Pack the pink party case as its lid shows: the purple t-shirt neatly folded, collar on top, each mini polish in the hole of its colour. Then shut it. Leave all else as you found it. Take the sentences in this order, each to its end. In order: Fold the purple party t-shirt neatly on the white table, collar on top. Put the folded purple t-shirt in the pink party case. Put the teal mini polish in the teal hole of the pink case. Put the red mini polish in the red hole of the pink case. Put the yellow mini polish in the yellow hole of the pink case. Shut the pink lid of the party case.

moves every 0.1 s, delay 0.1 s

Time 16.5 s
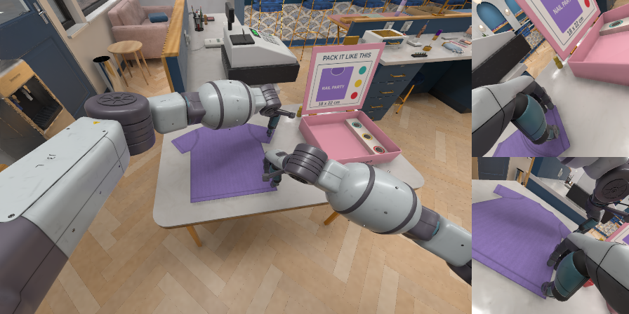C549 R532645349500600500483500599040t521528653i530588655m505588654e637610267 L541646416499600499462499407039t522472653i530412654m506412654e437564330 E495550

R500510500 L500506500
R500507500 L500505500
hold
hold
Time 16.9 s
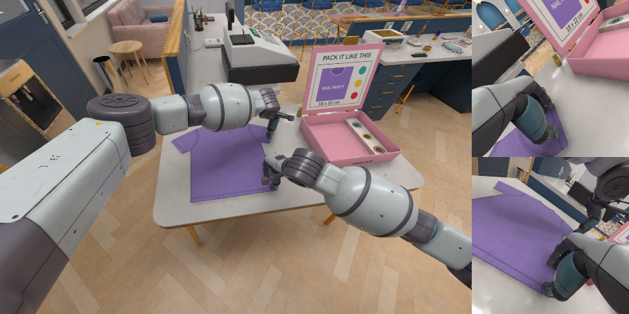C549 R532648349500600500483500599040t521528653i530588655m505588654e637611266 L541648416499600500462499407039t522472653i530412654m506412654e438564330 E495550

hold
R500501500 L500501500
R500502500 L500502500
R500503500 L500503500
R500503500 L500503500
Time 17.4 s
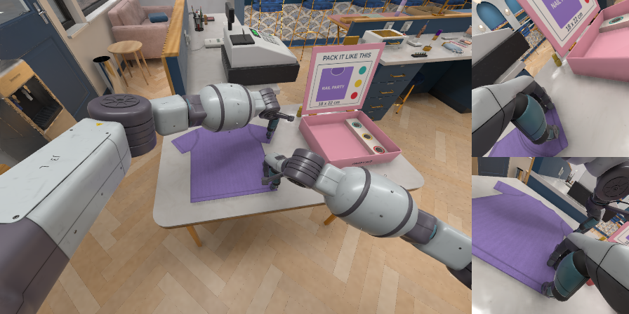C549 R532648349500600500483500599040t521528653i530588655m505588654e637611266 L541649416499600500462499407039t522472653i530412654m506412654e438565330 E495550

hold
hold
hold
L500502500
L500503500
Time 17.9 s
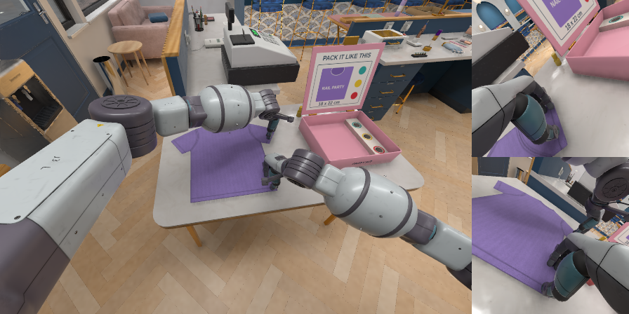C549 R532648349500600500483500599040t521528653i530588655m505588654e637611266 L541649416499600500462499407039t522472653i530412654m506412654e438565330 E495550

hold
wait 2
L500502501
Ri501500500 L500504501
hold
